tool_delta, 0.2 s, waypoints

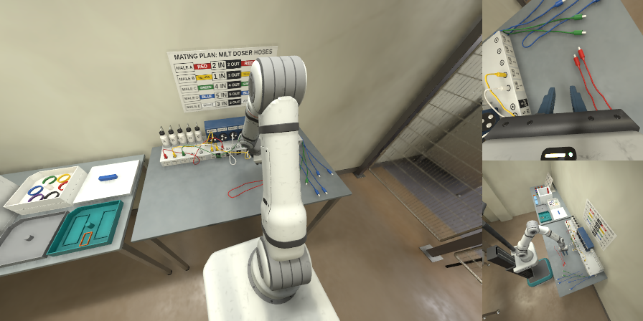R 134 628 584, 45 86 23, -7 29 -96, 29. Base. Head -17 47. Camera 747, 0 73 68, 100 0 0

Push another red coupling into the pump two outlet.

R507511511501515483500 B500500500 E500499
